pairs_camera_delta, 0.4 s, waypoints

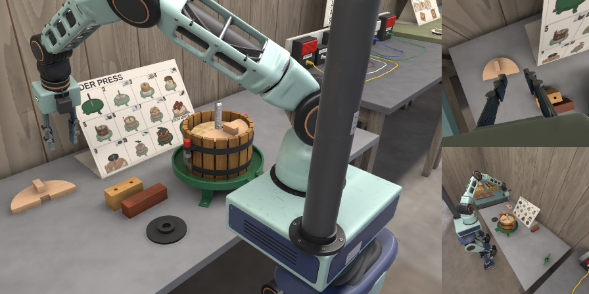R -429 -21 1032, -19 72 67, 76 -32 57, 46. Base. Camera 671, 1 -87 -49

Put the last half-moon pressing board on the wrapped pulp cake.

position x=-92 y=+70 z=+28 rotation rx=+3.1 ry=-0.9 rz=+2.9 | base forward=+0 left=+0 turn_left=+0.0
